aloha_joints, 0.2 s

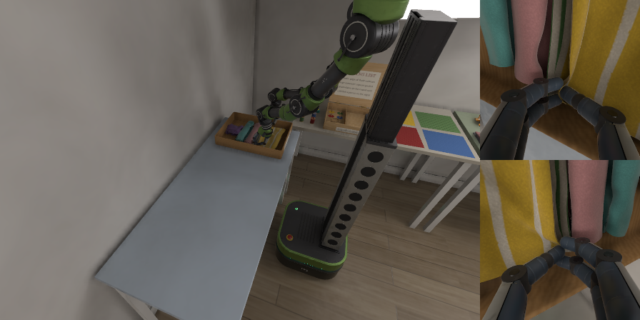R joints 17 7 67 -4 -86 -16, 499 -335 850, 44 0 -90, 90 0 44, 0, tips 0 -2 145, 12 9 147, -12 0 143. L joints -39 26 38 9 -75 36, 498 -88 849, 44 0 -90, -90 0 -44, 0, tips 0 8 144, 12 -5 146, -12 -3 146. Torso joints 844. Base. Camera 168 1074 1760, 27 -70 -66, -93 -36 0
[-0.681, 0.455, 0.663, 0.151, -1.309, 0.625, 0.00, 0.000, 0.008, 0.144, 0.012, -0.005, 0.146, -0.012, -0.003, 0.146, 0.288, 0.115, 1.163, -0.066, -1.506, -0.274, 0.00, 0.000, -0.002, 0.145, 0.012, 0.009, 0.147, -0.012, 0.000, 0.143, 0.844, 0.000, 0.000, 0.000]

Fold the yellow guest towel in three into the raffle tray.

[-0.680, 0.467, 0.638, 0.146, -1.292, 0.623, 0.00, 0.000, -0.016, 0.130, 0.012, 0.015, 0.135, -0.012, 0.015, 0.135, 0.286, 0.120, 1.150, -0.064, -1.494, -0.272, 0.00, 0.000, 0.022, 0.129, 0.012, -0.015, 0.136, -0.012, -0.012, 0.137, 0.844, 0.000, 0.000, 0.000]
